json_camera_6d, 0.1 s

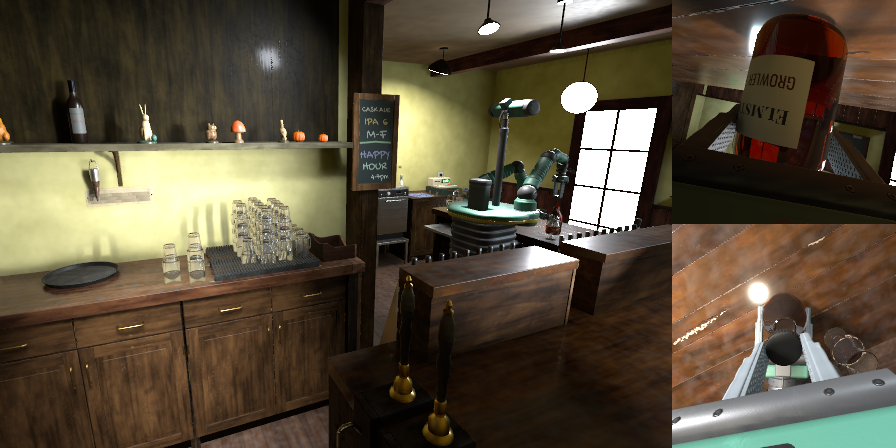R 1614 -207 2712, 0 97 24, 16 23 -96, 42. L 1624 -23 2755, 93 37 -1, 10 -24 96, 96. Base. Camera 732, 1 -97 -24
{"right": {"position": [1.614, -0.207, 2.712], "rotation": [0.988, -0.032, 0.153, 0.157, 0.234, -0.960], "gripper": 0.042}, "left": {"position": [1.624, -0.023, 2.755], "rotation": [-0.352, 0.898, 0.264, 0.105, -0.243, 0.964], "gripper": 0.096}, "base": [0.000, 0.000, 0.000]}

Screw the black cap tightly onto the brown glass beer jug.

{"right": {"position": [1.614, -0.208, 2.712], "rotation": [0.988, -0.033, 0.153, 0.157, 0.233, -0.960], "gripper": 0.031}, "left": {"position": [1.622, -0.023, 2.755], "rotation": [-0.348, 0.899, 0.265, 0.105, -0.244, 0.964], "gripper": 0.086}, "base": [0.000, 0.000, 0.000]}
